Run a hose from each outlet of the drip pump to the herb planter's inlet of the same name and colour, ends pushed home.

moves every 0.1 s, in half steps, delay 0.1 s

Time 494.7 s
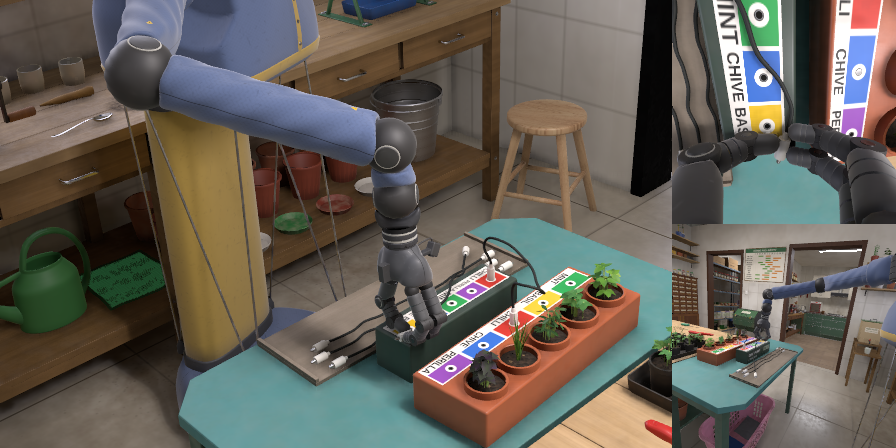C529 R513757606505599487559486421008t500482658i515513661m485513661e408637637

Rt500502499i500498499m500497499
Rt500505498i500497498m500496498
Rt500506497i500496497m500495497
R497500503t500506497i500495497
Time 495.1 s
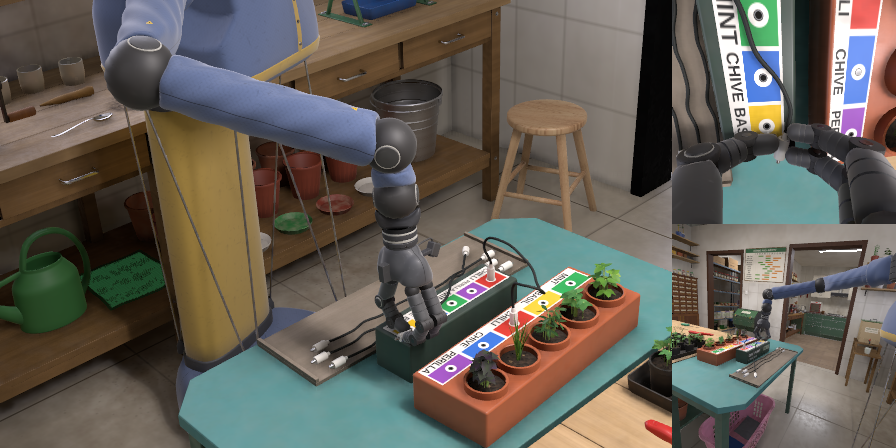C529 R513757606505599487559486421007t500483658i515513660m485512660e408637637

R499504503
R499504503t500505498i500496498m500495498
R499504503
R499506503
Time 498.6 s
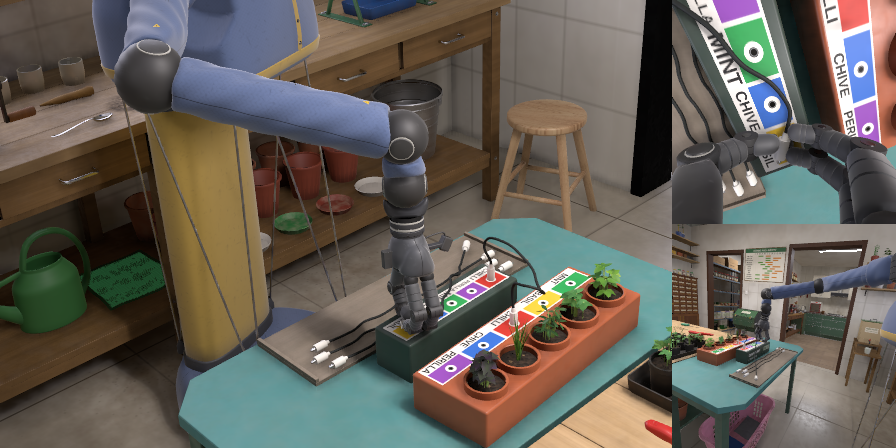C529 R515757614501599486535486408011t500482658i515516660m485515660e411639637

Rt500494501i500506500
Rt500494502i500502500m500502500
hold
Rt500495502
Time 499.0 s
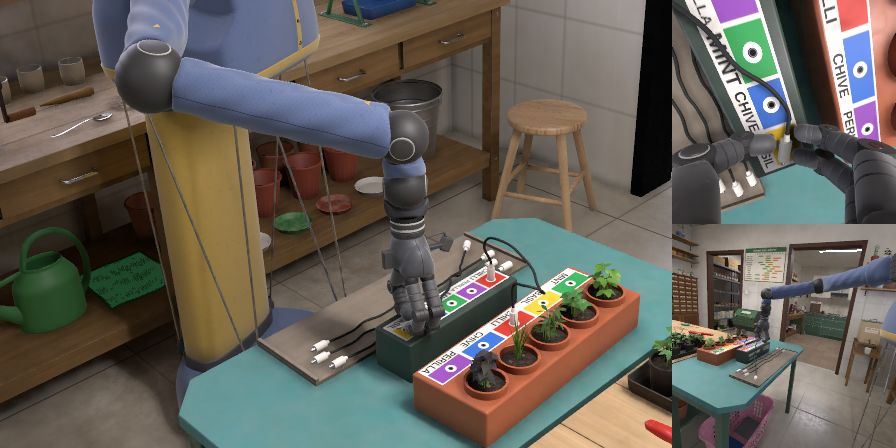C529 R515757614501599486535486407019t500479657i515521660m485521660e411639637

R498498505
Rt500496502
Rt500496503
Rt500497503
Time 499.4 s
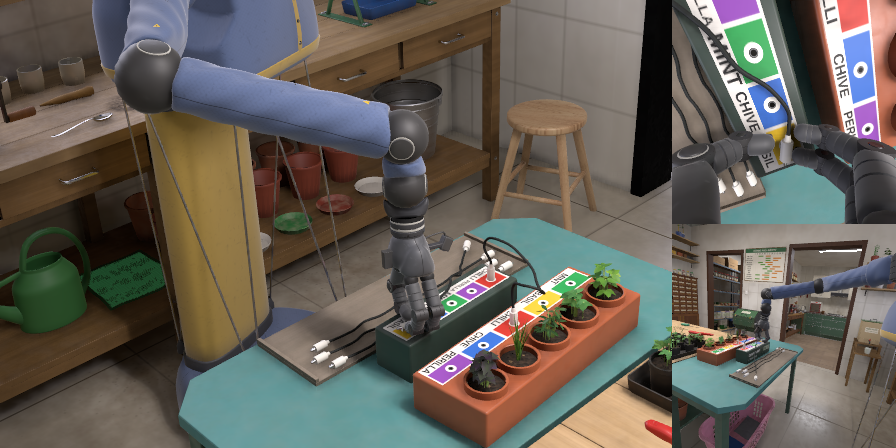C529 R515757614501599486535486407021t500478658i515521660m485521660e411639637

R499498503500498500500t500496503
R496498501500486500500
R496500499500474500500e491494499
R494500500500470500500
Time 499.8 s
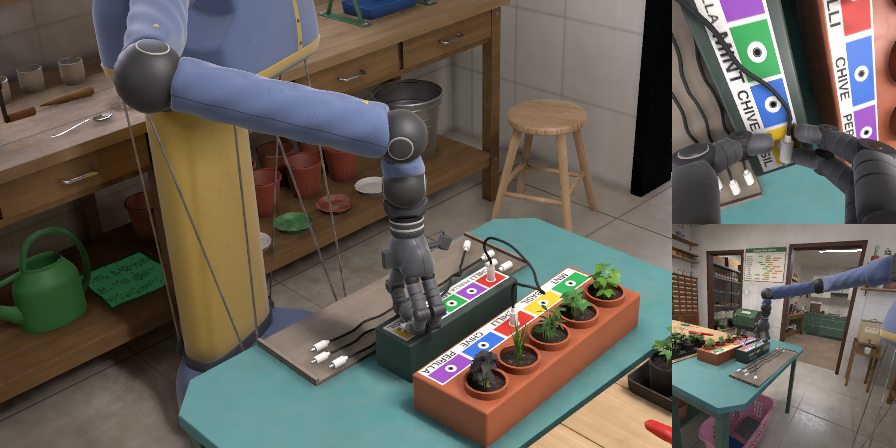C529 R515756614503599487544487411022t500477658i515521660m485521660e410638637

R493500498498470501500
R494502500498480501500t500498502
Rt500499502
R496502501
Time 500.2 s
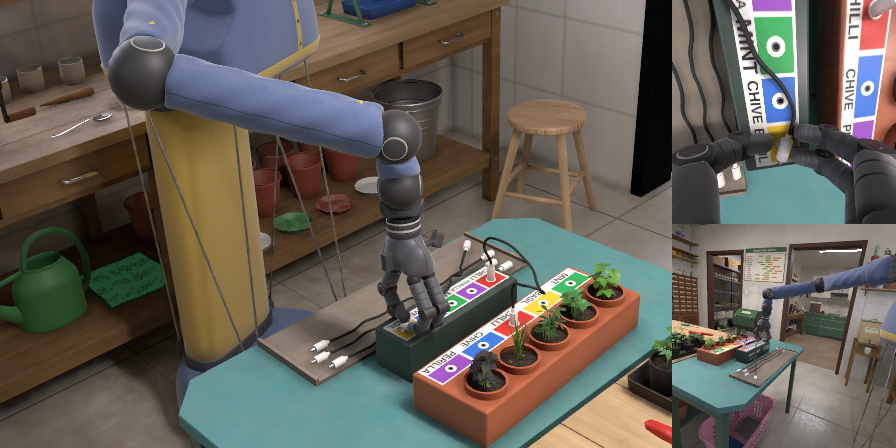C529 R515756614504599487556487418022t500476659i515521660m485521660e409637637

Rt500503501i500496500m500496500
Rt500505500i500495500m500495500
Rt500505500i500495500m500495500
Rt500504500i500495500m500495500
Rt500503500i500495500m500495500
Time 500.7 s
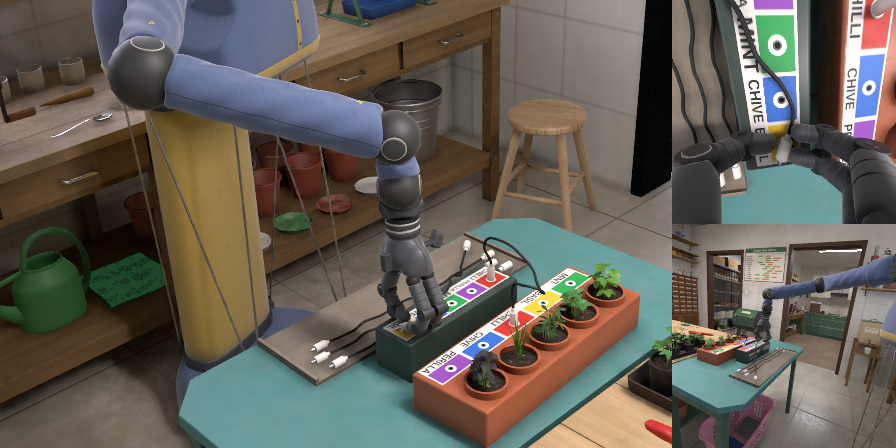C529 R514757614504599487556487418012t500481658i515516660m485516660e409637637

Rt500503500i500495500m500495500
Rt500504500i500495500m500501500
Rt500499500i500495500
Ri500494500
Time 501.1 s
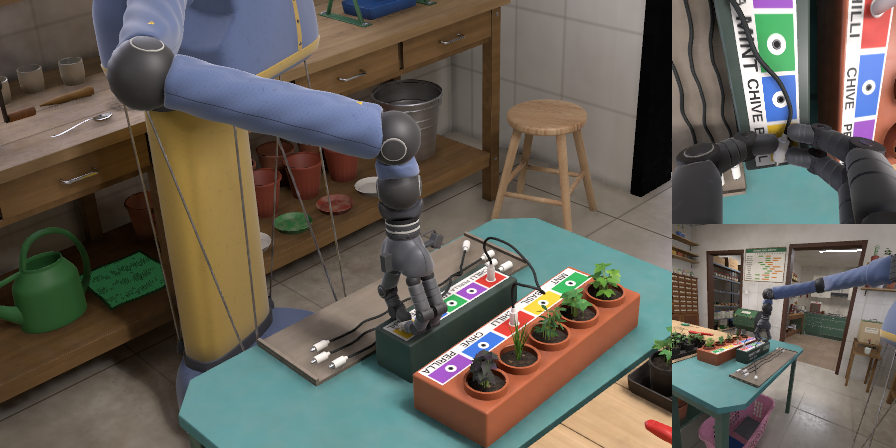C529 R514757613504599487556487418008t500483659i515512661m485514660e409637637

Ri500494499
Ri500494499
R497498503500500500500t500503500i500498498m500498499
Rt500505499i500497498m500496499
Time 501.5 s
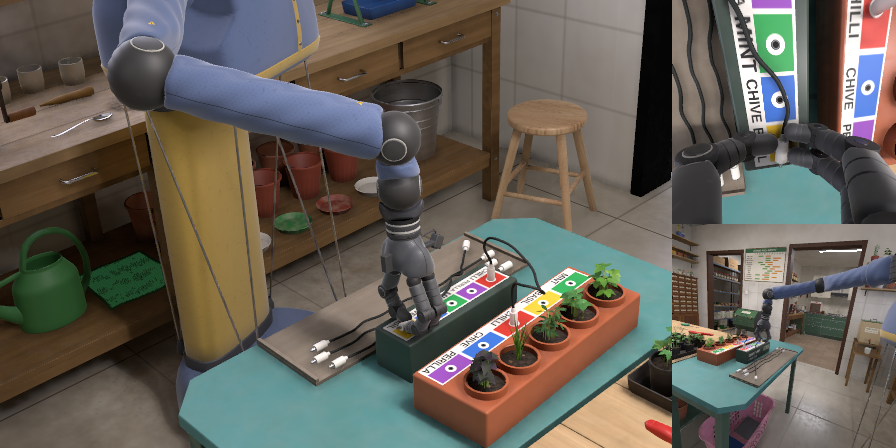C529 R514757613504599487556487418008t500481658i515509661m485515660e409637637

Rt500507498i500496497m500495498
R499500504m500495498
R499502504i500495497
R499504503
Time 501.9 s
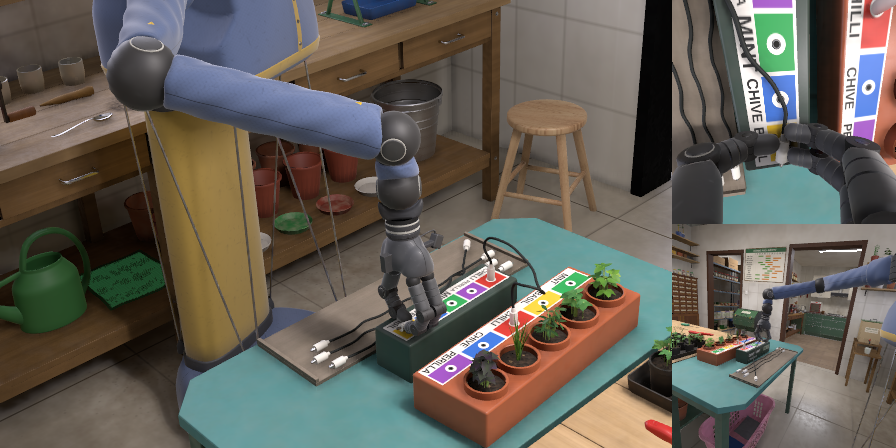C529 R514757613504599487556487418006t500484658i515509660m485514660e409637637

R499506503
R499508503m500495498
hold
R499506503
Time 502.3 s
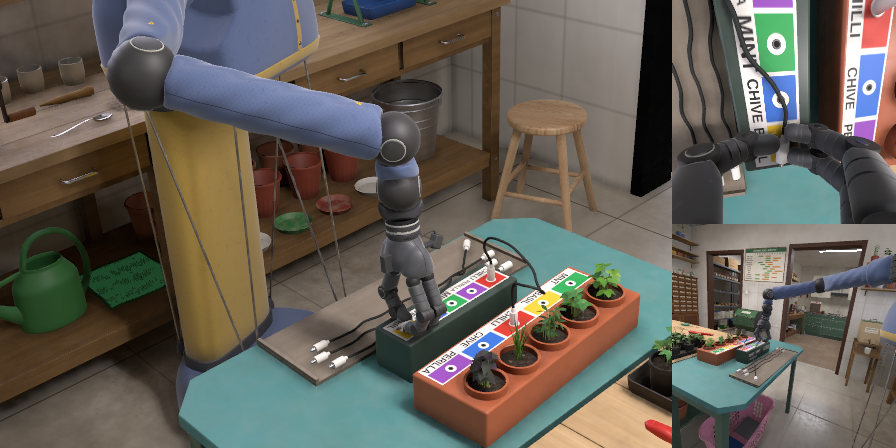C529 R514757613504599487556487418005t500484657i515509660m485514660e409637637

R499496503
R499484503500502500500
R499474504500516500500
R499468504500530500500
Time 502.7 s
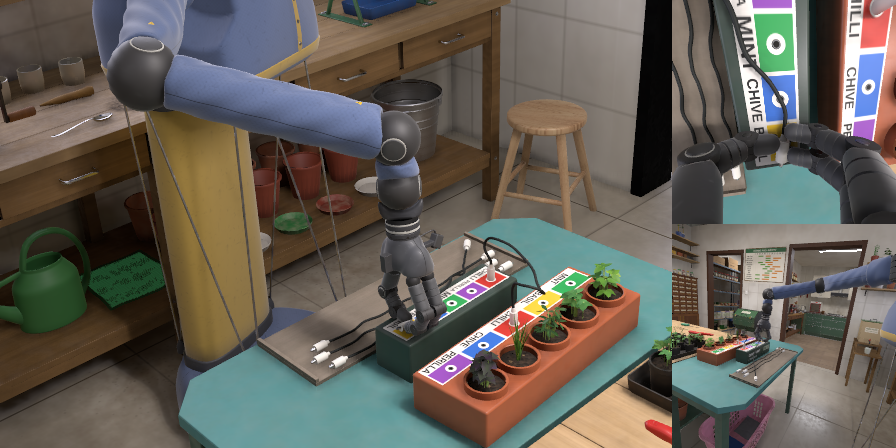C529 R514755613504599487552487416006t500484658i515509660m485514660e408637637

R499468504498536501500
R501470504498534501500
R501480504500522500500e513494500
R501490502
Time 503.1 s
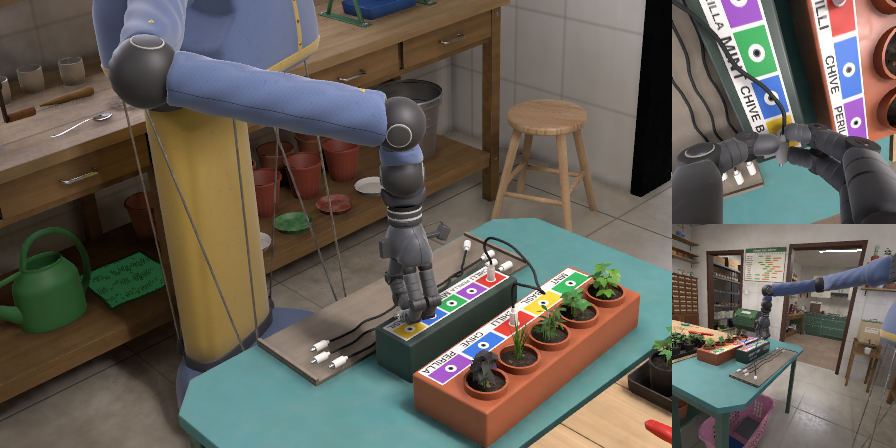C529 R514750614501599486533486406006t500484658i515509660m485514660e410635637

hold
hold
R496494506497506484500
R490488508495514468500
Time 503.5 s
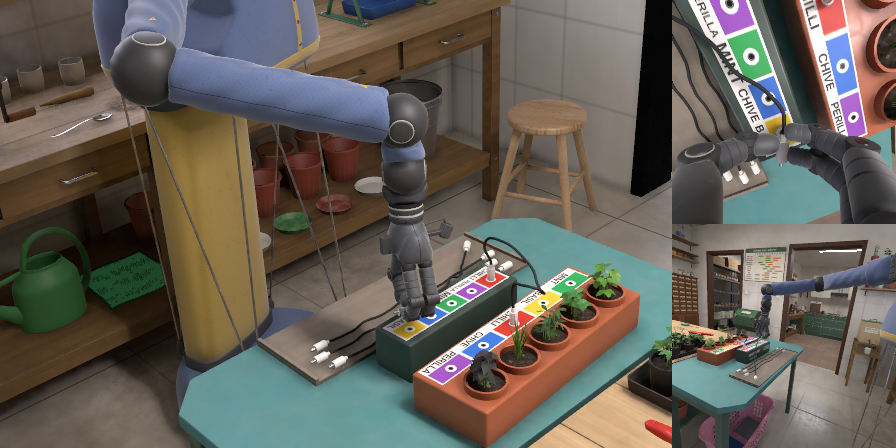C529 R515749614502599486531486406006t500484658i515509660m485514660e406635637

R484484508495516462500
R486484509494516460500
R491486510494516460500
R490486508494516460500
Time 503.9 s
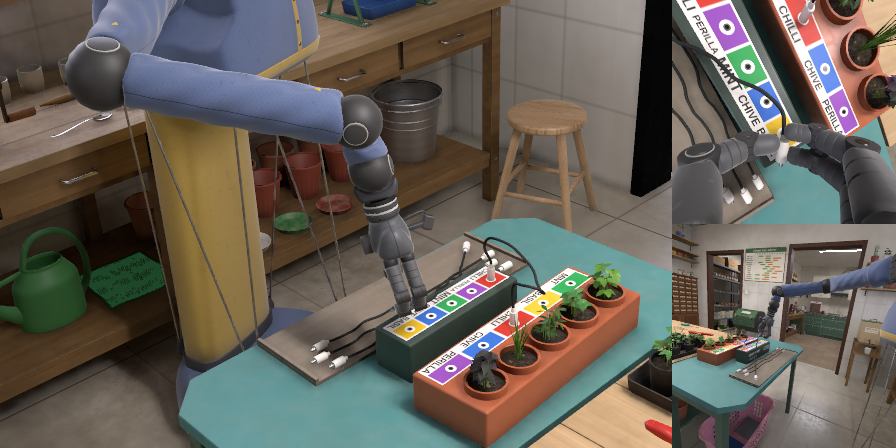C529 R513747615526594480514476404006t500484658i515509660m485514660e383637639

R492486507494516460500
R490486508496516459500
R489486510496516459500
R489486510494516458500
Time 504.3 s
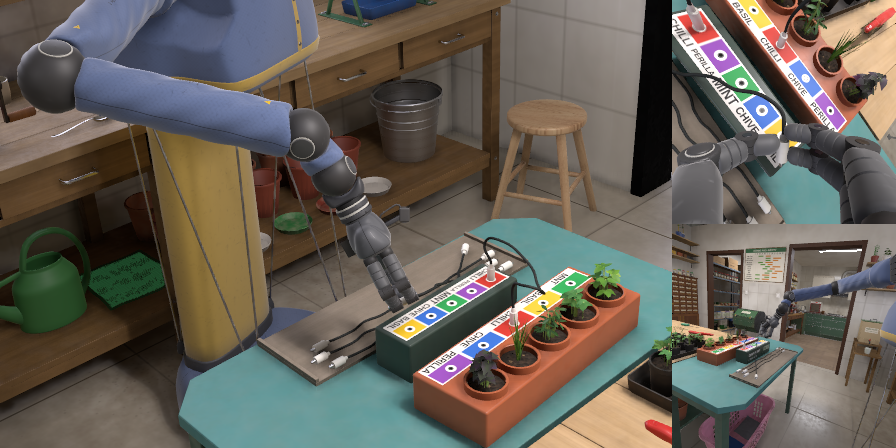C529 R512745616548583472495471404006t500484658i515509660m485514660e364637643

R490488508494516458500
R489492506494516458500
R493494505494516460500
R497496503494516460500
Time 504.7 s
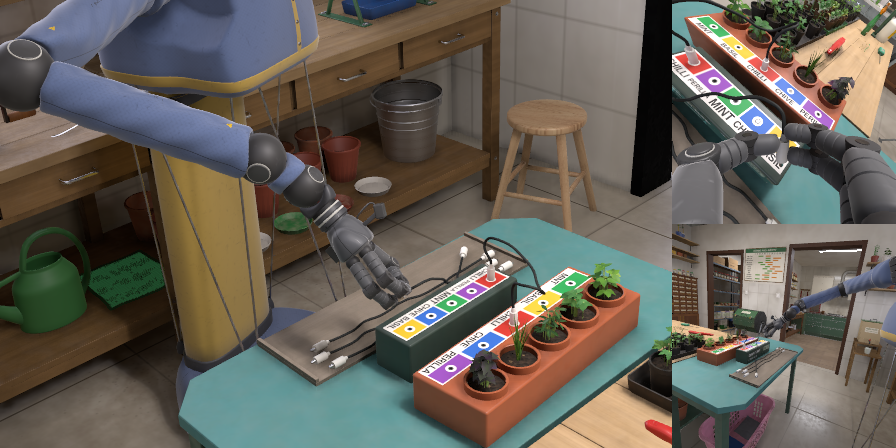C529 R511743617567563461472472408006t500484658i515509660m485514660e353638647

R497498499494518458500e497518503
R497500499492518458500
R501500497492518458500
R501504497492518458500
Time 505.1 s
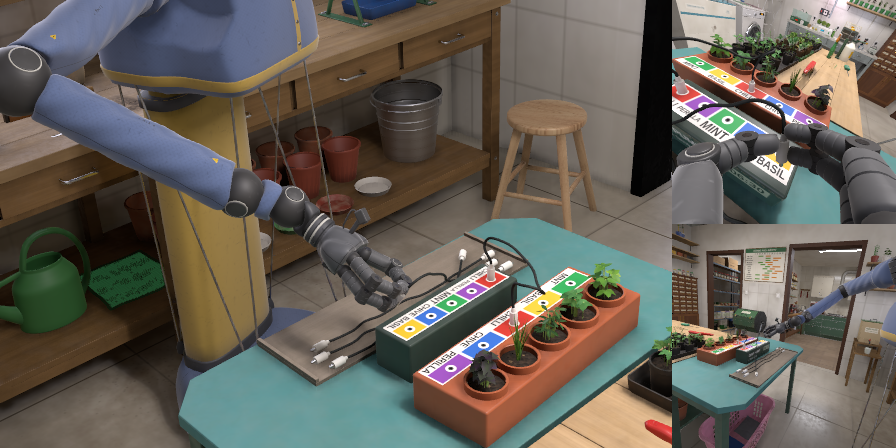C529 R511743616576540450454480414006t500484658i515509660m485514660e354643647

R501502497492516458500
R501504497492518460500
R501504496492518460500
R503504497492518460500
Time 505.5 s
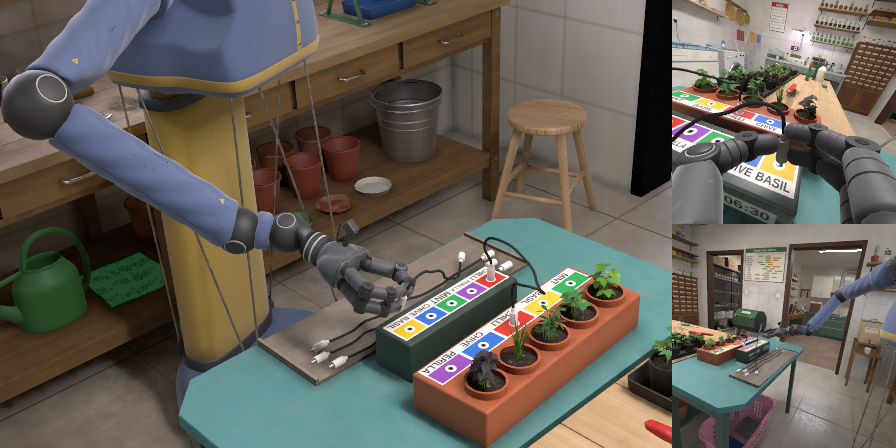C529 R512743614578516439440492421006t500484658i515509660m485514660e364657646

R506510494493514468500
R508518493495510480500
R504512494497506491500
hold
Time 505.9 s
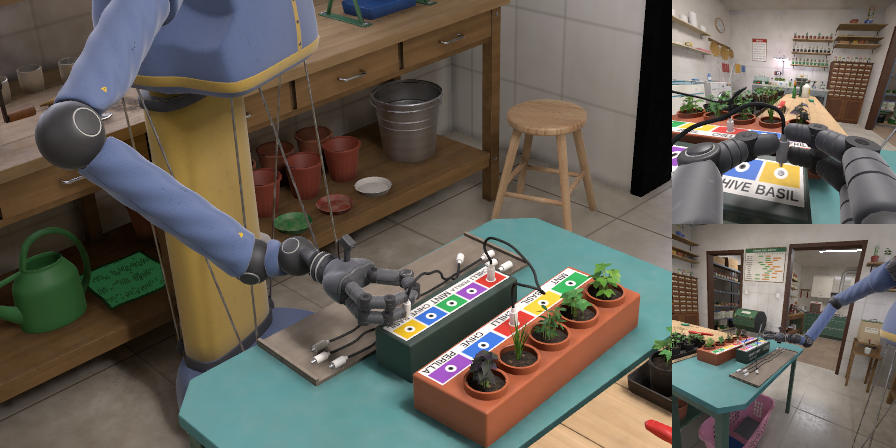C529 R513746613575503434434499425006t500484658i515509660m485514660e372669648

hold
hold
R504504501498500501500e512502498
R506512500497500503500
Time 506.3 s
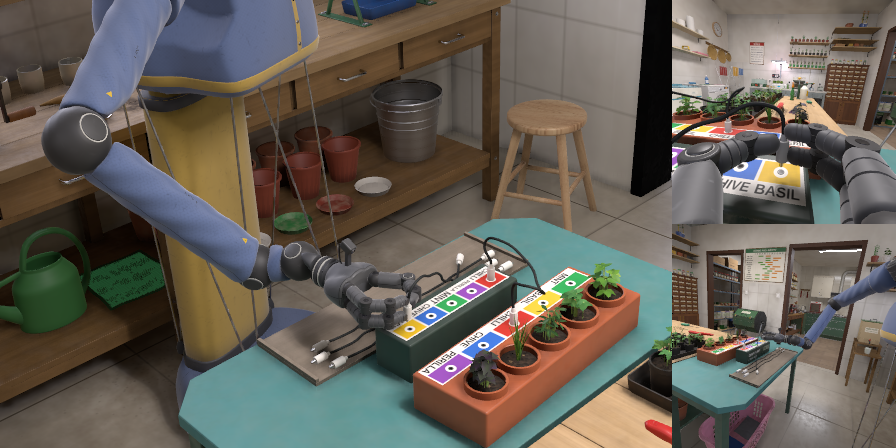C529 R514747612575502434434499425006t500484658i515509660m485514660e374669648

R504508501
hold
R499496503
R499496503498500501500
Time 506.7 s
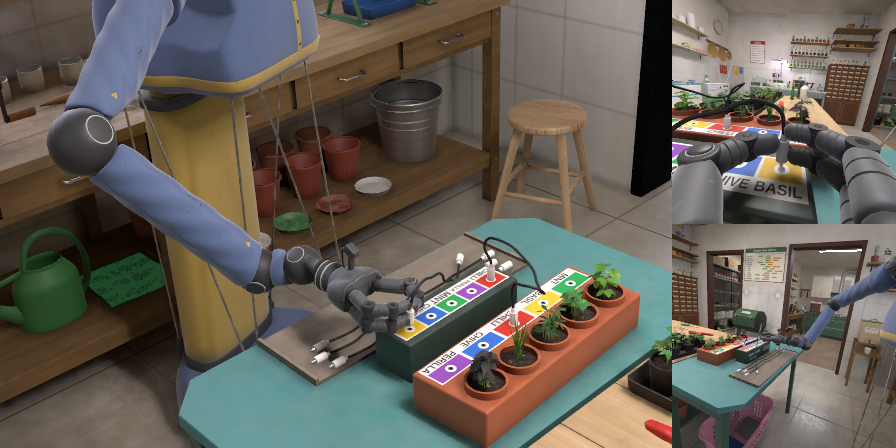C529 R514748612575502434434498425006t500484658i515509660m485514660e375670648

hold
hold
R499500504
R499502503501500502500
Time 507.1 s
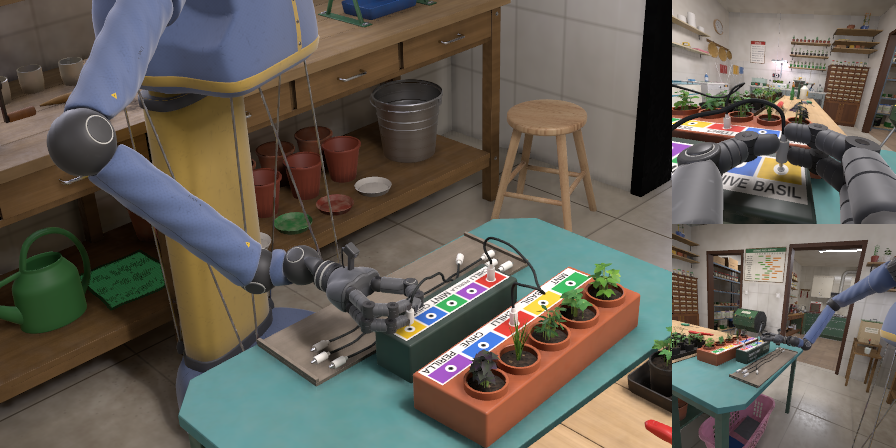C529 R514748612575502434434497425006t500484658i515509660m485514660e375670648

R499506503
R499508503i500495498
hold
hold
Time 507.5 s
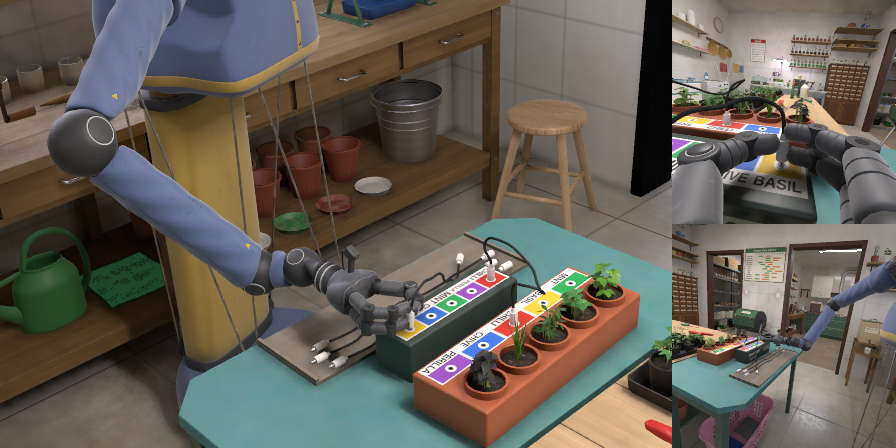C529 R514750612575503434434497425005t500484658i515509660m485514660e375671648

R501500504
hold
hold
R499502503t500504498m500496498
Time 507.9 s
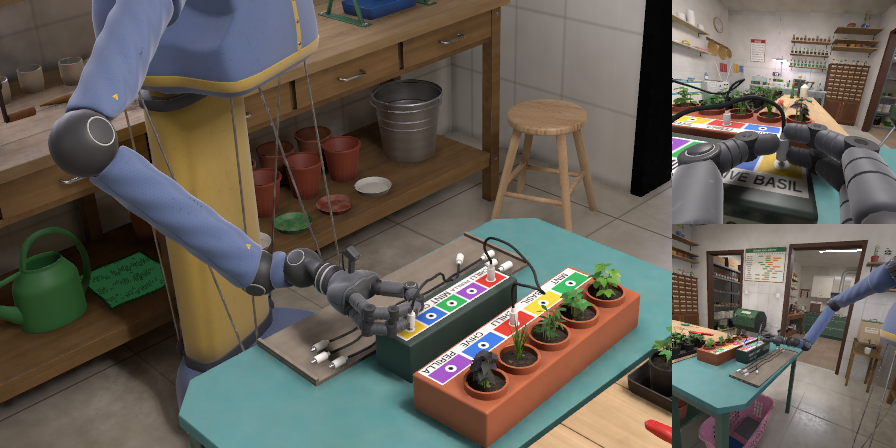C529 R514750612575503434434497425005t500484658i515509661m485514660e375671648

Ri500496498
R499502504t500503499i500497498m500497499
R499504504
hold
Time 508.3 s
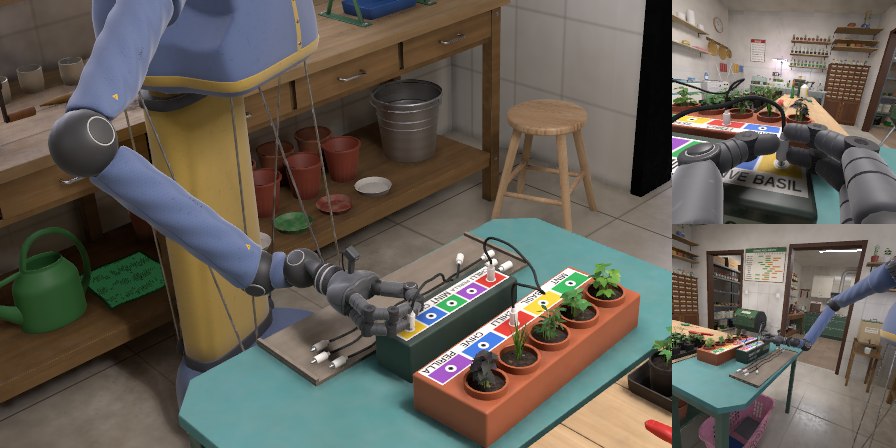C529 R514751612575503434434497425005t500484659i515509661m485514660e375671648

Rt500502499m500498499
hold
Ri500497498
hold
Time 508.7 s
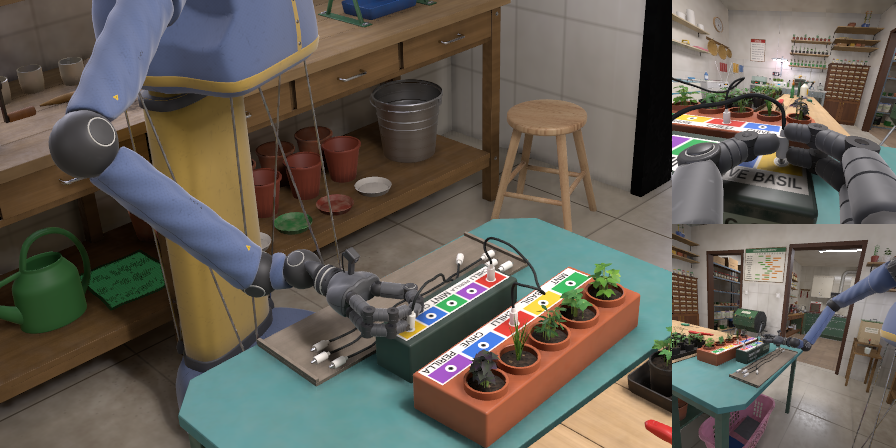C529 R514751612575503434434497425006t500483659i515509661m485514660e375671648

hold
Rt500506497i500495497m500496498
Rt500509495i500492495m500493496
R501500504t500512493i500490494m500491495
Rt500511494
Ri500489494m500491496
